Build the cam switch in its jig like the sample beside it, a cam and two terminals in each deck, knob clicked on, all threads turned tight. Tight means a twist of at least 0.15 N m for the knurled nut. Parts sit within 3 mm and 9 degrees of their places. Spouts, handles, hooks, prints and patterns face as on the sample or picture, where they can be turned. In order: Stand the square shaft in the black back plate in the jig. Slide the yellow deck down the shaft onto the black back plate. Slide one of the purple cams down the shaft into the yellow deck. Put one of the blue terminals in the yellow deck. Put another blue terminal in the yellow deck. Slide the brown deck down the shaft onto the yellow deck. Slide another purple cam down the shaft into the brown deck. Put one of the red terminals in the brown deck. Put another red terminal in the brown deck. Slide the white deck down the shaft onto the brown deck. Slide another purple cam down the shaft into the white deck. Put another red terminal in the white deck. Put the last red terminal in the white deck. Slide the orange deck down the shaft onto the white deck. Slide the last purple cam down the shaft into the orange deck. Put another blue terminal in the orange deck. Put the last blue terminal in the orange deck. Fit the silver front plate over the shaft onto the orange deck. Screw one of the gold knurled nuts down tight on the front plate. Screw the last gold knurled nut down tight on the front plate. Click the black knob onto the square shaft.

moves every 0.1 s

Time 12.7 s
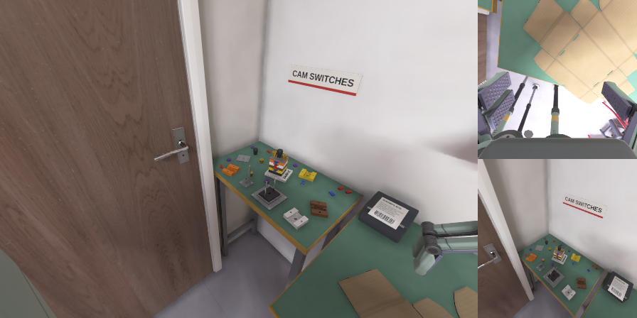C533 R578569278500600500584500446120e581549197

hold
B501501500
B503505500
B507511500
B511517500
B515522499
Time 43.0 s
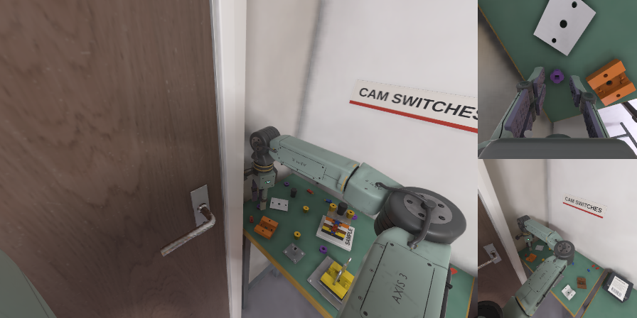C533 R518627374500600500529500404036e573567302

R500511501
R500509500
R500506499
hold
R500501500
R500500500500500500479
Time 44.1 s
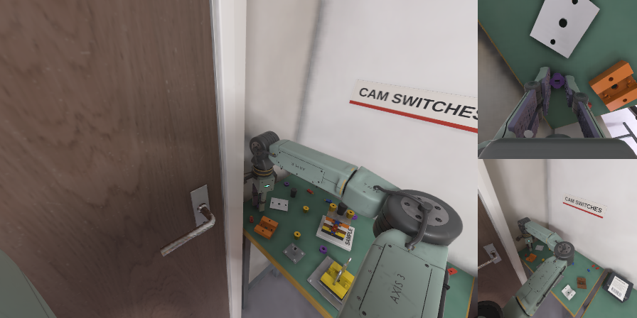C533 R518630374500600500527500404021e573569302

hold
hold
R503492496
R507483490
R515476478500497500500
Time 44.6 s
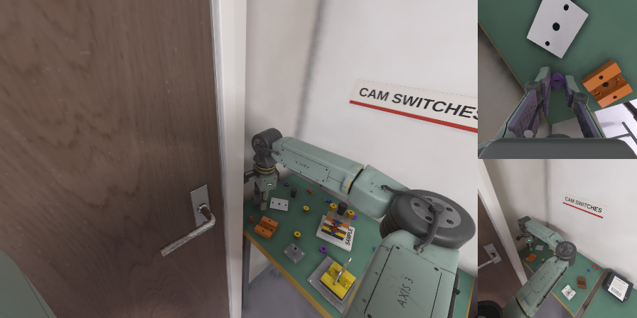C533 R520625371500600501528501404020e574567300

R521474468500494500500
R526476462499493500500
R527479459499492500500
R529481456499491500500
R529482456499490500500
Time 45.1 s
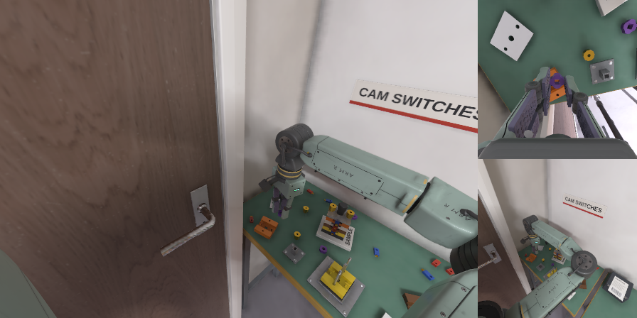C533 R534614350500600501541501409020e587561280

R529484456499490500500
R529485456499490500500
R530486455499491500500
R530488456499491500500
R530489455499491500500e506493443
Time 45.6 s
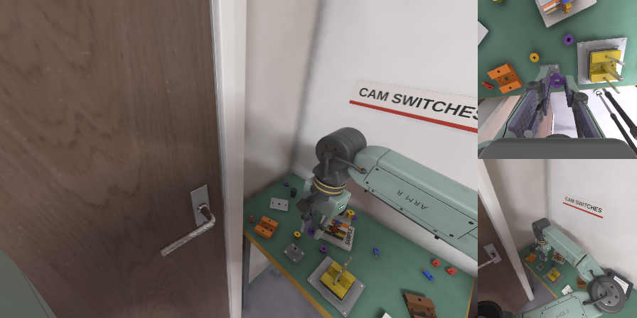C533 R549606327500600501556501417020e595562254

R529491456499491500500e502491443
R525493461499493500500e500498451
R522497467499495500500e497497457
R516501477e494490468
R510504485e495492478
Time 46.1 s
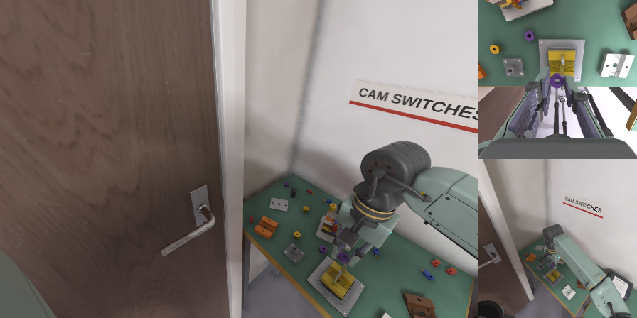C533 R561605310500600500563500423020e595558229

R505503493
hold
R500500500
hold
hold
R500502500
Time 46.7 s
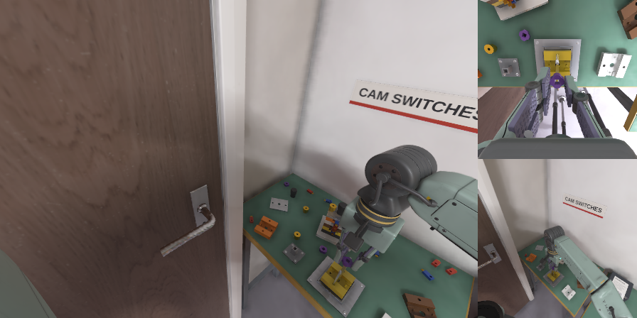C533 R561605309500600500563500423020e594558226

R500504500500501500500
R500505500
R500505500
R500506500
R500506500
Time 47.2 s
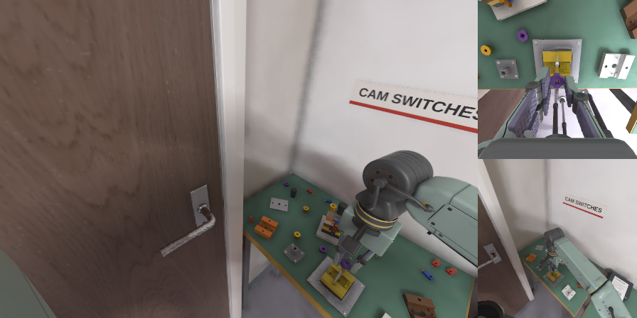C533 R561608309500600500563500422020e595559226

R500506500
R501505500
R501505499
R500506499
R500506500
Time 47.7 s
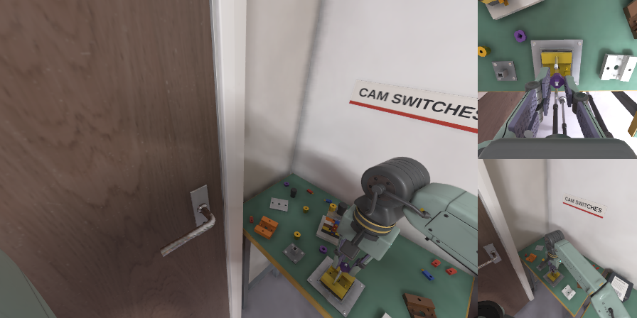C533 R561611309500600500563500422020e595560226

R500505500
R500505500
R500506500
R500506500
R500505500
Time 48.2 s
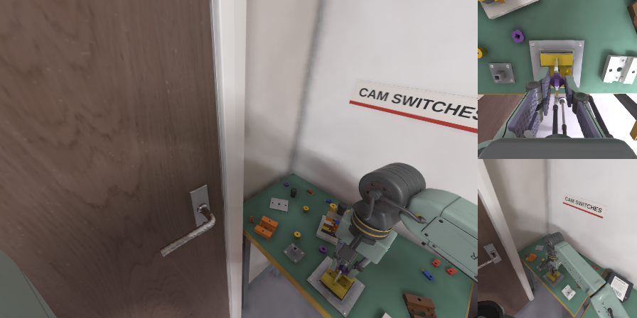C533 R561614309500600500563500422020e595562226

R500505500
R500505500
R500506500
R500506500
R500506500
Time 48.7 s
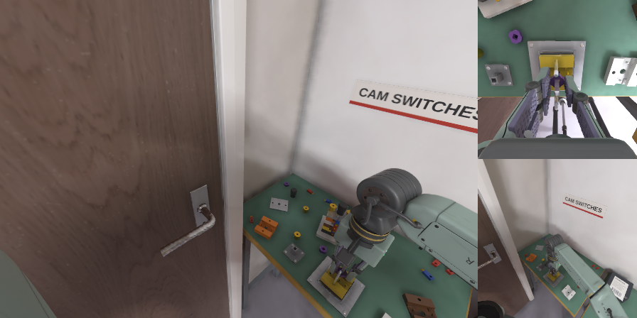C533 R562617309500600500563500422020e596563225

R500505500
R500505500
R500505500
R499506500
R500506500
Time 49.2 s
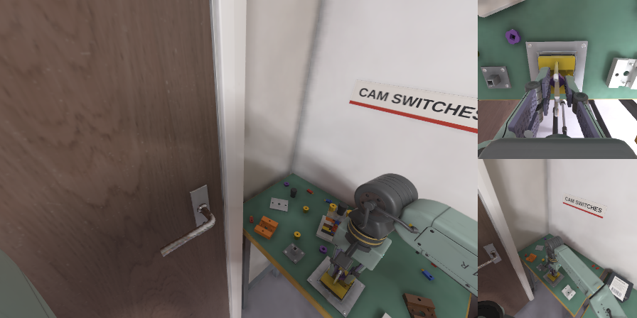C533 R561620309500600500563500422020e596565226

R500506500
R500505500
R500505500
R500505500
hold
